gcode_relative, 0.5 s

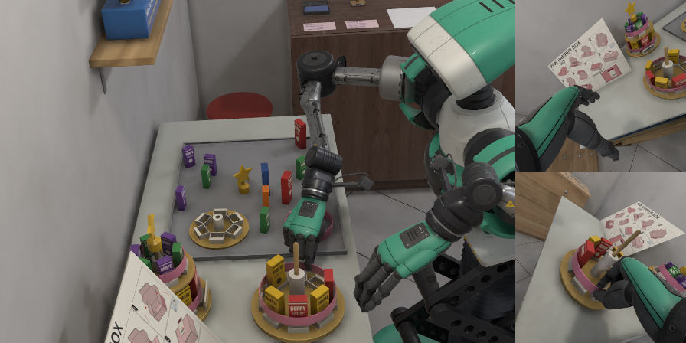R 433 80 55, 11 21 -97, 52 82 23, 0, tips 15 42 124, 16 53 125, 6 45 63, -10 43 56, -22 42 51. L 351 382 260, 0 0 -100, -100 0 0, 96, tips 15 12 123, 21 -106 124, 4 -106 125, -13 -107 122, -28 -104 102. Base. Camera 632 1090 1009, -8 -82 -57, -99 14 -6

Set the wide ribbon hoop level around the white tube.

T1 G91 G1 X0.3 Y-0.8 Z-5.0
T1 M100 (thumb) -1.0 -13.6 4.9
T1 M100 (index) -2.2 14.7 5.4
